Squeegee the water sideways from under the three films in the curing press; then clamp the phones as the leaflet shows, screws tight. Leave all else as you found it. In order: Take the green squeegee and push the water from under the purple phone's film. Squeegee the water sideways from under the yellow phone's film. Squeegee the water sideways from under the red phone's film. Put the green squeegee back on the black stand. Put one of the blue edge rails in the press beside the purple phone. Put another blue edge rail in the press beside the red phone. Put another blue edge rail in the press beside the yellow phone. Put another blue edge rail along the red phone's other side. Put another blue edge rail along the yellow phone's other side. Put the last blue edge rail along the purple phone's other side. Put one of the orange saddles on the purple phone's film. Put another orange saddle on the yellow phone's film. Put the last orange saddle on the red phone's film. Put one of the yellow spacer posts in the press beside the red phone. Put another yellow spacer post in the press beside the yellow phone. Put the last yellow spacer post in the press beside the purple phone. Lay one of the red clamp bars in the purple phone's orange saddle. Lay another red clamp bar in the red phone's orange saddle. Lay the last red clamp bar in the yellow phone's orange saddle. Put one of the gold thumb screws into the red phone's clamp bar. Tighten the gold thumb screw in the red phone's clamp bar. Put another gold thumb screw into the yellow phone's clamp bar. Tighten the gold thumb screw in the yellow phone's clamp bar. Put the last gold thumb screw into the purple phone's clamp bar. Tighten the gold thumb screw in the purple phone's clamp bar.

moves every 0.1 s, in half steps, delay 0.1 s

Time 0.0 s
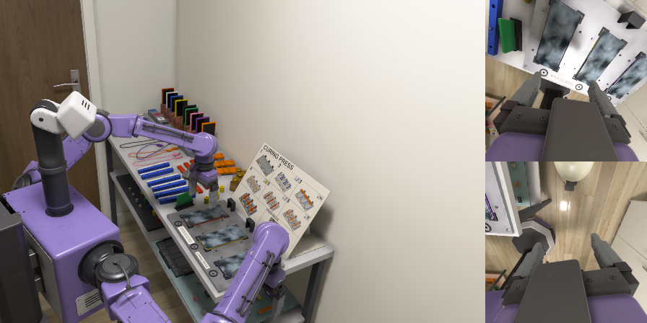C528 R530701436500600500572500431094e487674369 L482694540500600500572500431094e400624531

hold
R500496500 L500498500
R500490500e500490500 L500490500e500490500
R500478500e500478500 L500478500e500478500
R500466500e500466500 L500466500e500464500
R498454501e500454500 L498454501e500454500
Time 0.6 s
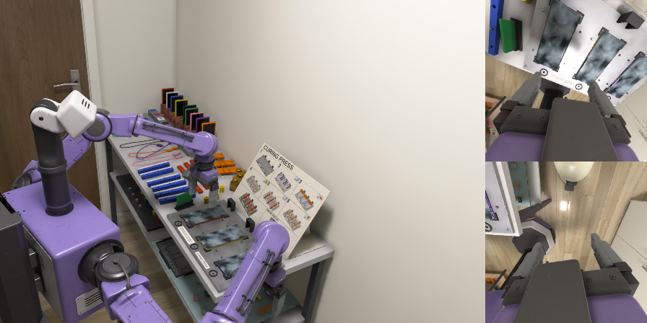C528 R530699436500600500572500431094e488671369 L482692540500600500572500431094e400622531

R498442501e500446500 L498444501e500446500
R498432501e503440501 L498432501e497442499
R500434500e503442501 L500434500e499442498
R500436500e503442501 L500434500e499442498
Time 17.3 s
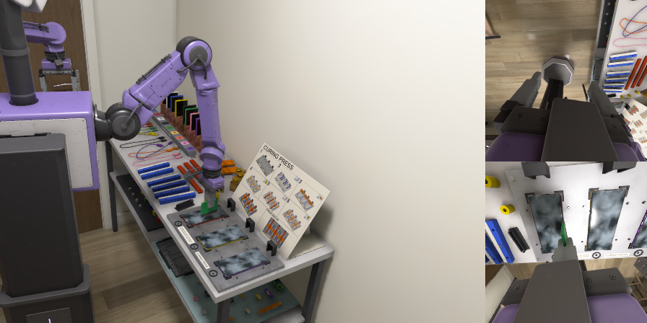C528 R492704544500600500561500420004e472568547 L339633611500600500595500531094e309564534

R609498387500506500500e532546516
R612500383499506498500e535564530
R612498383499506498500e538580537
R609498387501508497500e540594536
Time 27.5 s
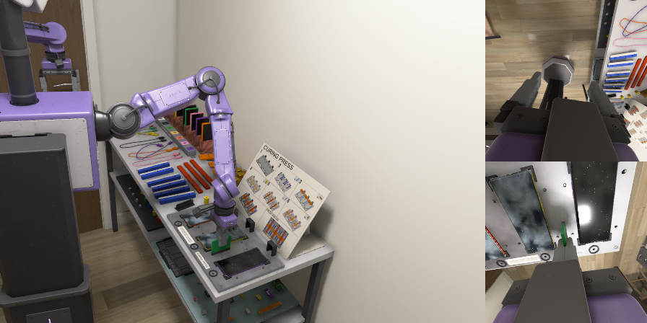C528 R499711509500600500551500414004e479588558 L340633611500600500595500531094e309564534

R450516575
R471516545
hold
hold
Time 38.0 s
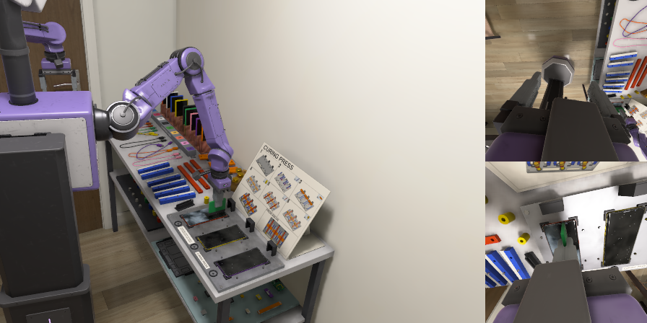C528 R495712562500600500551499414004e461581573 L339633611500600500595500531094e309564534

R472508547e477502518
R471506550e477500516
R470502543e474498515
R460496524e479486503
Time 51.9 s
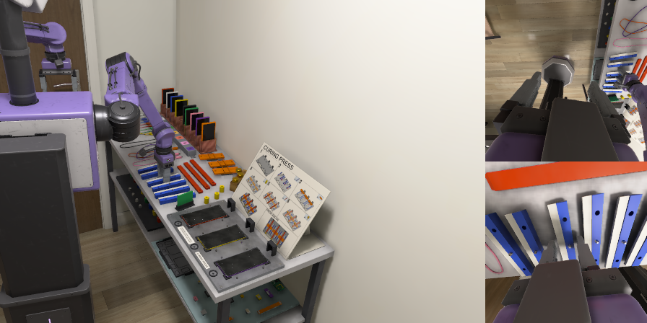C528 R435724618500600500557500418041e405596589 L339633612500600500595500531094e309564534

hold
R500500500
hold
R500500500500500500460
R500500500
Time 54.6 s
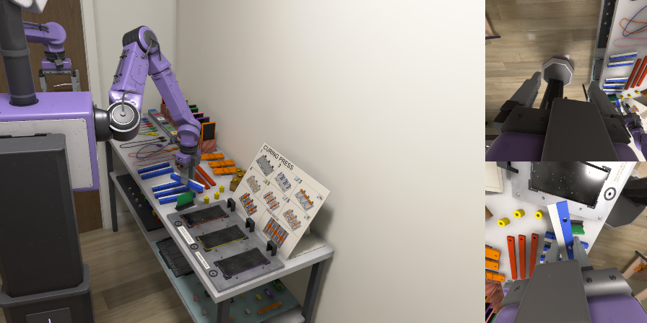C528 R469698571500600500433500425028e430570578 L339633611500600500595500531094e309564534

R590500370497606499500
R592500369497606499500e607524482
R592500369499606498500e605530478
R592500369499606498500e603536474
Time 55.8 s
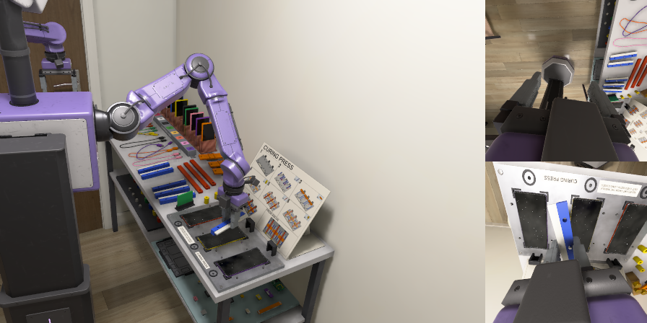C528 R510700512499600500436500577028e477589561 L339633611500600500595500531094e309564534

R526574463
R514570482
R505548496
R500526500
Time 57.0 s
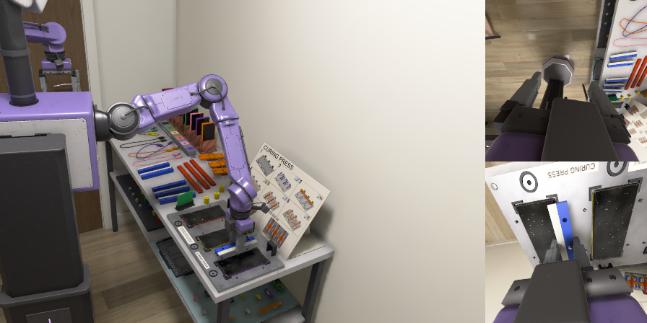C528 R514717506499600500448500585028e485600554 L339633611500600500595500531094e309564534

R500528500
R500522500
R498514501
hold
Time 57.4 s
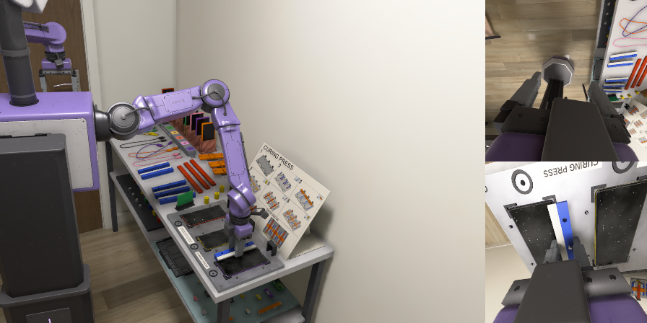C528 R514721506499600500448500586028e486602553 L339633611500600500595500531094e309564534

hold
hold
hold
R500502500500500500510
R500502500500500500508
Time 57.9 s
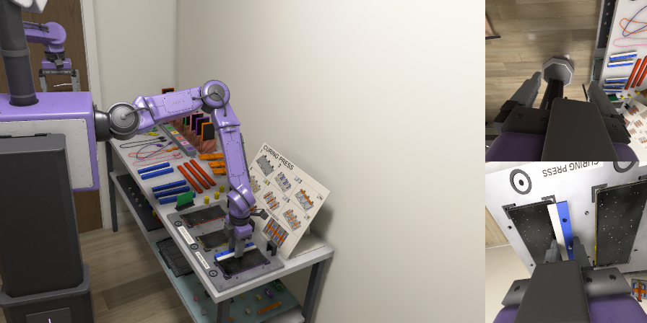C528 R514721506500600500448500586031e486602553 L339633611500600500595500531094e309564534

hold
hold
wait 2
R500478500
R498454501
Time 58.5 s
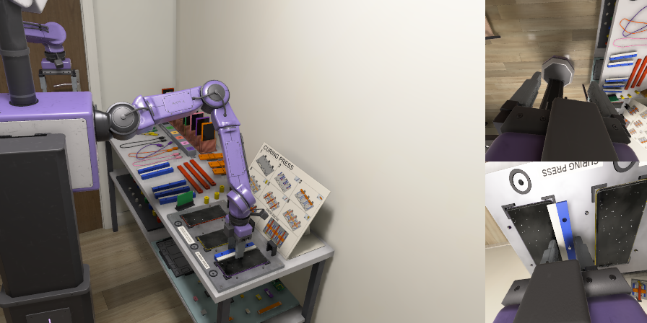C528 R514721506500600500448500586036e486602553 L339633611500600500595500531094e309564534

R490426512
R478416528500494500505
R457428559500466500500
R439448585500436500500
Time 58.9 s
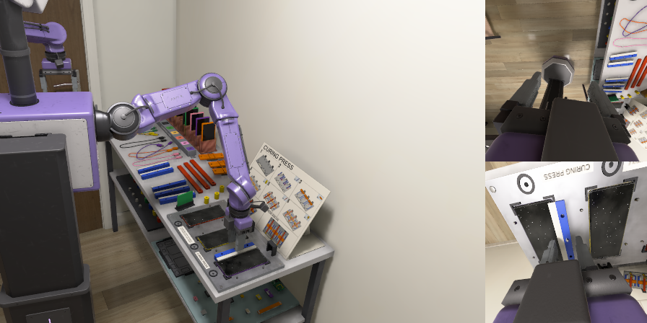C528 R512711509500600500447500585041e481593558 L340633611500600500595500531094e309564534

R423472611501414502500
R412488625501406502500e422440554
R406496630501404502500
R402500632500406500500
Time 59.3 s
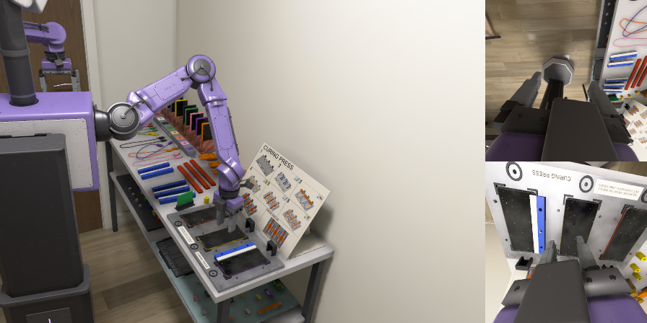C528 R501706526500600500416500554041e469583567 L339633611500600500595500531094e309564534

R402500632500406500500
R403500634500406500500e410460539
R403498634501406502500e407468538
R403500634501408502500e402474536
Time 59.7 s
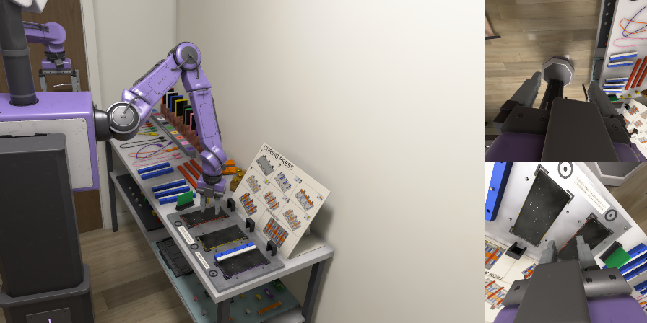C528 R486706547501600500400501506041e455576573 L339633611500600500595500531094e309564534

R403500634501408502500
R403500634500408500500
R403498634500406500500
R403498634500406500500e385502529
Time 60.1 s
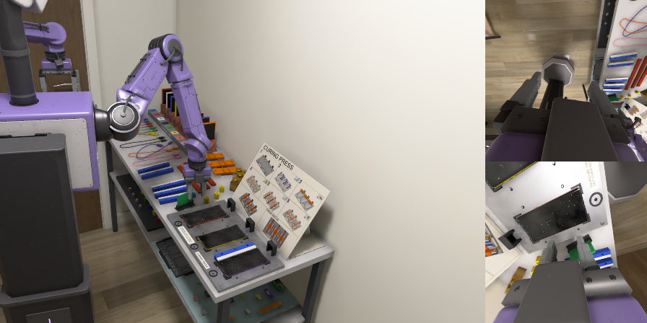C528 R471706568500600500410500457041e439573578 L339633611500600500595500531094e309564534

R403500634501408502500e382510526
R403500634501408502500e379516521
R403500634501408502500
R403500634501408502500
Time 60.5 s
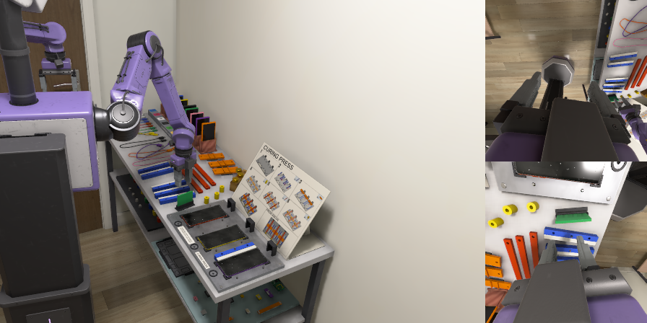C528 R456706589501600500442500418041e419575582 L339633611500600500595500531094e309564534

R403500634500406500500
R403500634500408500500
R403500634500408500500e425542505
R403500634501408502500e439546507
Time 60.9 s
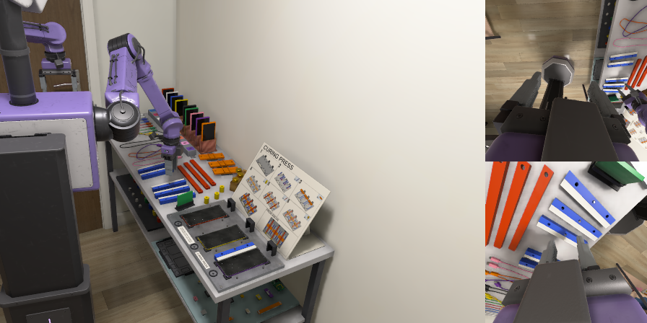C528 R441706611501600500490500401041e405580583 L339633611500600500595500531094e309564534

R404502631501404502500
R406508628501404502500
R417522614500416500500
R432536598500432500500
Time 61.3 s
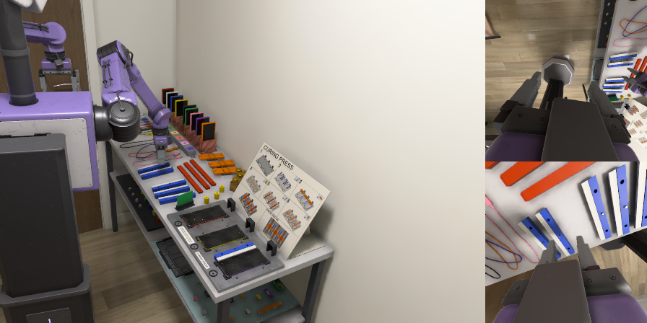C528 R426707631500600499540499408041e399589585 L339633611500600500595500531094e309564534

R453550567500456500500
R473554540
R488542517
hold
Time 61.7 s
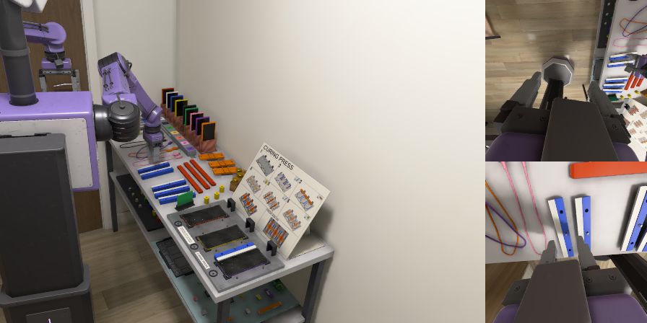C528 R419714642501600499562499421041e399599588 L339633612500600500595500531094e309564534

hold
hold
R500500500
hold
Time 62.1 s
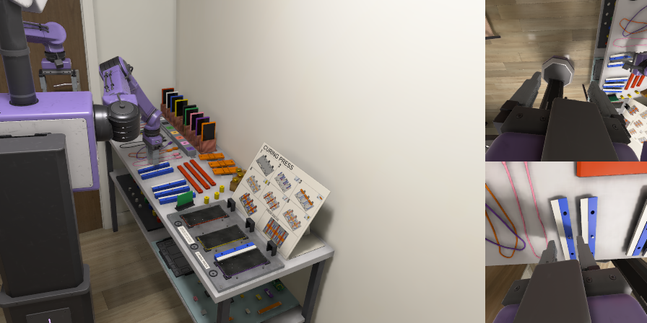C528 R419716643500600499562499421041e399600589 L339633611500600500595500531094e309564534

R504502503
R513506509
R524512517
R530522521
R527534518
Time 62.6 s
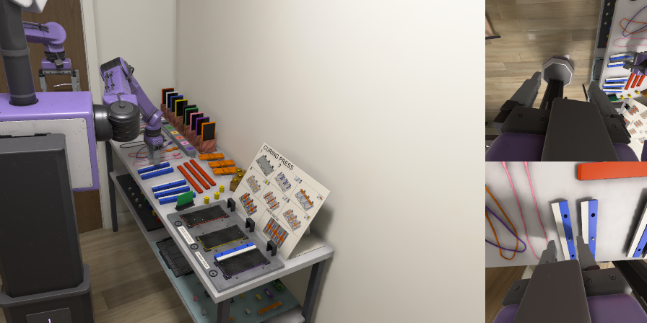C528 R421717644500600499562499421041e402602590 L339633611500600500595500531094e309564534

R520540513
R510540506
R504528503
hold
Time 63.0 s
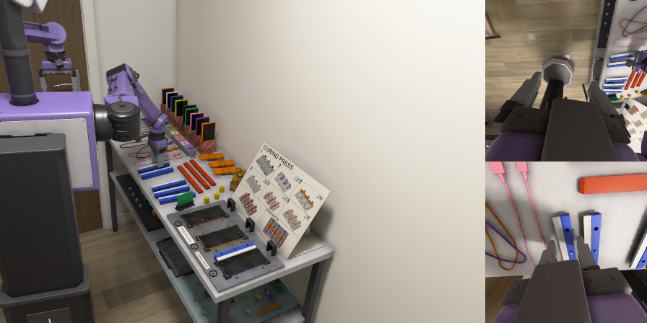C528 R424723646500600499562499421041e404608592 L339633611500600500595500531094e309564534

hold
hold
hold
R500500500500500500460
hold
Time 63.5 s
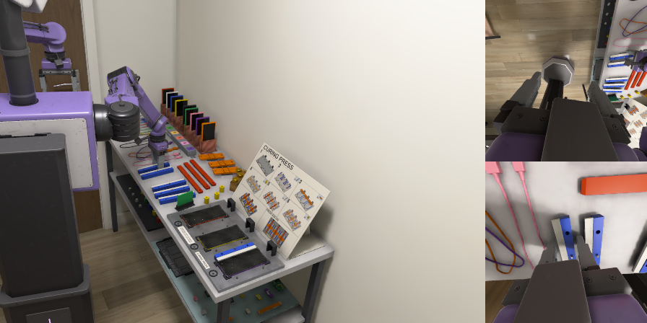C528 R424724646500600499562499421041e404609592 L339633611500600500595500531094e309564534

hold
hold
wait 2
R499476498e488482495
R499450498
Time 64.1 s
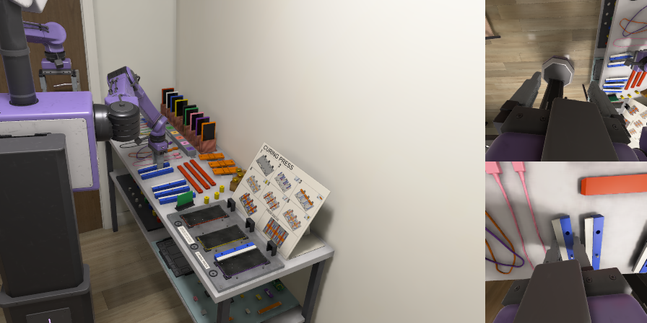C528 R424724646500600499562499421028e404609592 L339633611500600500595500531094e309564534

R500418500
R501398497
R506390486500500500500
R516394472500506500500
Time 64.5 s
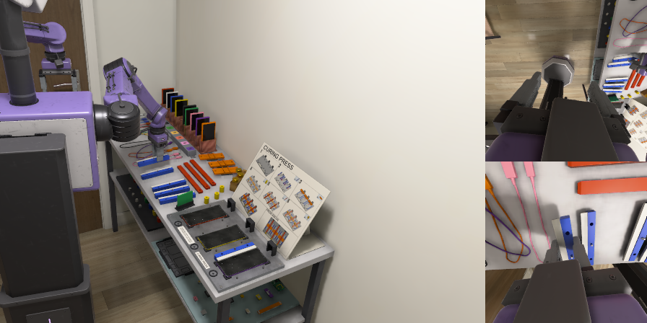C528 R424710646500600500562500421028e402597589 L339633611500600500595500531094e309564534

R526418456500534500500
R533446444500566500500e487442473
R540470432498592501500e484458477
R546486422498602501500
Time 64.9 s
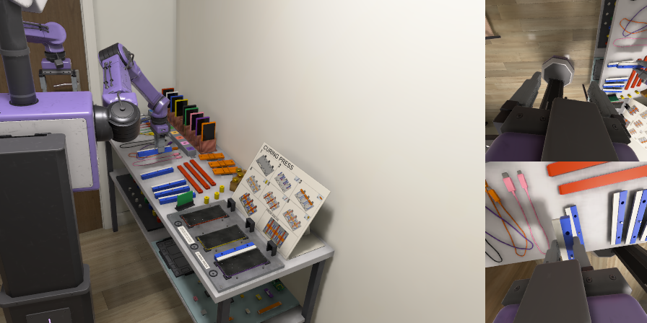C528 R428699638500600500538500408028e400586584 L339633611500600500595500531094e309564534

R552492415500606500500
R556498408500608500500
R558498405500608500500
R557500403498608501500e508476489
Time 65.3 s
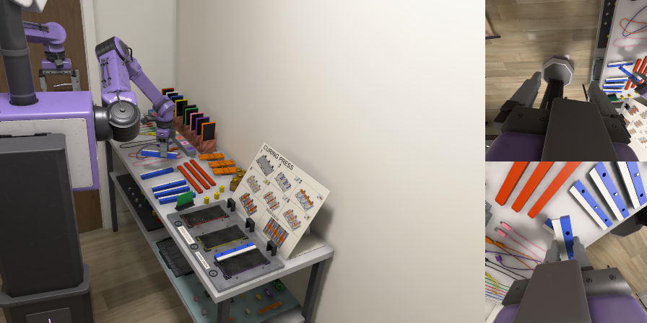C528 R437698625500600500481500402028e400581582 L339633611500600500595500531094e309564534

R559500402498606501500e509480491
R558500405500606500500
R558500405499606498500
R557498403499606498500
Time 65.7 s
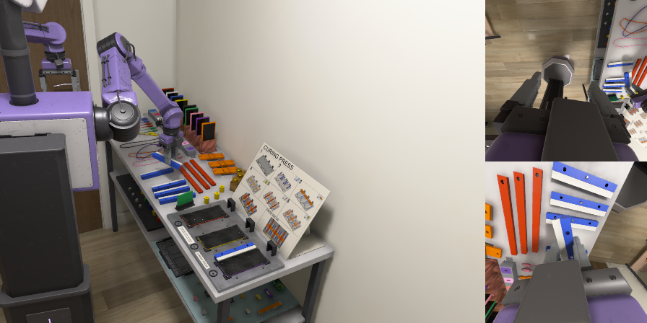C528 R446699610500600500430500429028e403577581 L339633611500600500595500531094e309564534

R557498403500606500500
R557500403500606500500e540484500
R557500403498608501500e543488501
R557500403498608501500e546492502
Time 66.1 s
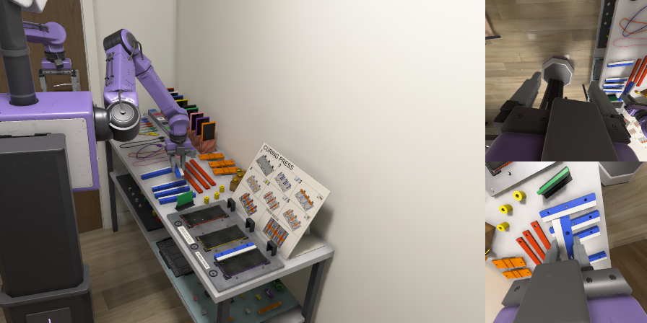C528 R455699594500600500402500479028e409574580 L339633611500600500595500531094e309564534

R557500406500608500500e555490502
R557500406499606498500e561490502
R555500407499606498500e564494500
R552504410500606500500e567498501
